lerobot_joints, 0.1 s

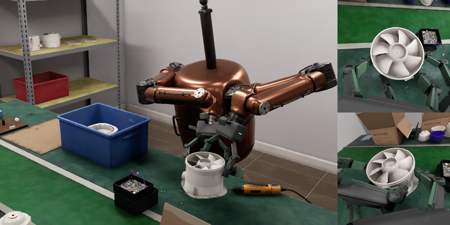R joints 111 -8 -62 74 -141 69 62, 490 473 186, 56 60 -56, 73 -68 0, 126. L joints 80 136 -75 122 -68 49 5, 476 497 189, 49 -1 -87, -1 -100 0, 125. Torso joints 195. Camera 1335 1463 857, -53 -78 -34, -83 56 3
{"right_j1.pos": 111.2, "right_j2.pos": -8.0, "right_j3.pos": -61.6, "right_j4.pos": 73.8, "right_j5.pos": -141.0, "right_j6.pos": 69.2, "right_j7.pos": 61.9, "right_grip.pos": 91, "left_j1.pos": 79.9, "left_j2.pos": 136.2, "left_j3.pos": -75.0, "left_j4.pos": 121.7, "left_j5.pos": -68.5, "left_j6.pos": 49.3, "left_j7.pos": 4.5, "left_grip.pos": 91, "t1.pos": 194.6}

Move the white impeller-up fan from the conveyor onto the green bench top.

{"right_j1.pos": 107.3, "right_j2.pos": -8.5, "right_j3.pos": -65.6, "right_j4.pos": 74.7, "right_j5.pos": -144.1, "right_j6.pos": 66.2, "right_j7.pos": 63.4, "right_grip.pos": 84, "left_j1.pos": 76.8, "left_j2.pos": 134.4, "left_j3.pos": -78.6, "left_j4.pos": 124.1, "left_j5.pos": -75.0, "left_j6.pos": 42.5, "left_j7.pos": 10.0, "left_grip.pos": 85, "t1.pos": 194.2}
